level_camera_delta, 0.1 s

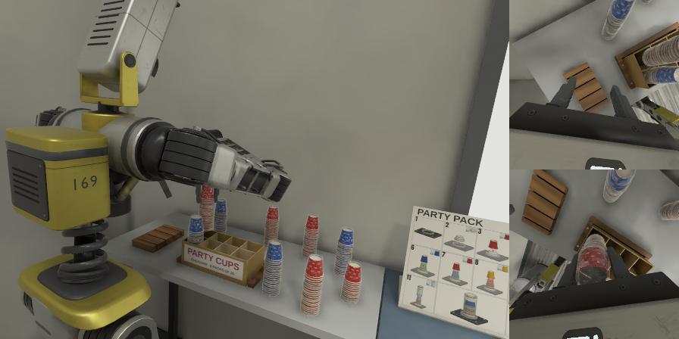R -139 344 1022, -5 99 11, 95 1 31, 48. L -302 357 1117, 38 91 16, 40 0 -92, 63. Base. Camera 555, 2 22 98, 100 -7 0

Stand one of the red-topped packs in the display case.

R500503500500499500497 L500500500 B500500500
